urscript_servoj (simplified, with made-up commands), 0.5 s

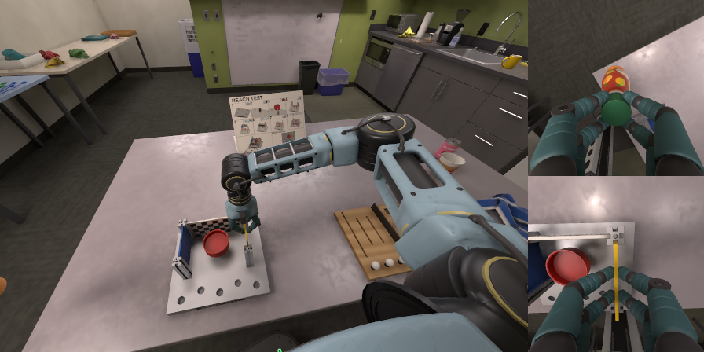R joints 92 38 -105 109 -94 77 -3, 427 -113 912, -1 -2 -100, -27 -96 2, 0, tips 19 -7 130, 19 8 131, -19 8 131, -19 -7 131. L joints 113 65 -93 71 -87 110 -36, 491 471 1146, 0 0 -100, 74 -67 0, 16, tips 19 16 130, 19 -16 130, -19 -13 130, -19 12 130. Torso joints 722. Base. Camera 128 -33 1425, 64 -31 -71, -43 -90 0
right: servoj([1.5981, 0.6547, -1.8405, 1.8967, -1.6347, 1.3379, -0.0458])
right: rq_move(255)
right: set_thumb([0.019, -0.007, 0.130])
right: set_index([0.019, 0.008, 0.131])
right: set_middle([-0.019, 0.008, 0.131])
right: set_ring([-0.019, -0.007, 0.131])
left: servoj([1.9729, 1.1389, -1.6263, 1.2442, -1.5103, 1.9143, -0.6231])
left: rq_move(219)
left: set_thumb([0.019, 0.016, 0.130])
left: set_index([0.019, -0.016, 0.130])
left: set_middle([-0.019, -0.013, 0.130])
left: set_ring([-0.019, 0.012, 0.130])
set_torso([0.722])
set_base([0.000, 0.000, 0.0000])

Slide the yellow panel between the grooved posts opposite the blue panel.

right: servoj([1.5239, 0.6346, -1.8828, 1.8599, -1.7149, 1.2673, -0.0383])
right: set_thumb([0.019, 0.006, 0.124])
right: set_index([0.019, -0.014, 0.117])
right: set_middle([-0.019, -0.014, 0.117])
right: set_ring([-0.019, 0.016, 0.117])
left: servoj([1.9760, 1.1386, -1.6250, 1.2452, -1.5104, 1.9182, -0.6216])
left: rq_move(254)
left: set_thumb([0.017, -0.009, 0.117])
left: set_index([0.025, 0.020, 0.105])
left: set_middle([-0.012, 0.015, 0.113])
left: set_ring([-0.012, -0.017, 0.112])
set_base([0.000, 0.000, -0.0003])
